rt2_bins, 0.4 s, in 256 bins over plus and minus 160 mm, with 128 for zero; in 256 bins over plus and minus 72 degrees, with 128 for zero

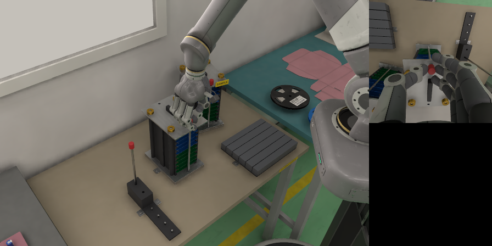R 505 -207 1039, 4 4 -100, 67 74 6, 13, tips 0 -17 176, 30 11 177, 0 19 179, -30 13 177. Base. Camera 419 706 1826, 9 -75 -66, -99 -13 1

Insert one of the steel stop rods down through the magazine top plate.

0 128 128 124 128 128 128 255 128 128 128 128 128 128 128 128 128 128 128 128 128 128 128
